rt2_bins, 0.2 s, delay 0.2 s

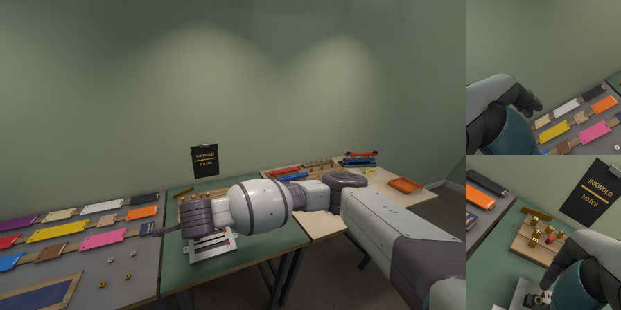R 614 -39 55, 3 1 -100, 98 -18 3, 12, tips 22 36 153, 23 82 155, 9 55 91. L 560 378 478, 0 0 -100, -100 0 0, 119, tips 22 14 152, 30 -130 154, 6 -130 154. Camera 211 -32 596, 82 -31 -48, -35 -94 0

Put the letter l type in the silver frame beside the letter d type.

0 150 122 132 128 128 127 227 128 128 128 128 128 128 128 128 128 128 128 128 128 128 128 0 128 128 128 128 128 128 128 128 128
